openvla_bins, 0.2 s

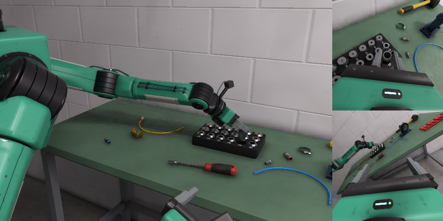R 89 182 517, 51 -11 86, 74 56 -37, 110. L 274 58 1108, 76 51 41, 25 35 -90, 32. Camera 1395, -1 -94 -35

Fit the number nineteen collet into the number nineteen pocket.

128 128 128 128 128 128 255 128 132 129 128 128 128 51
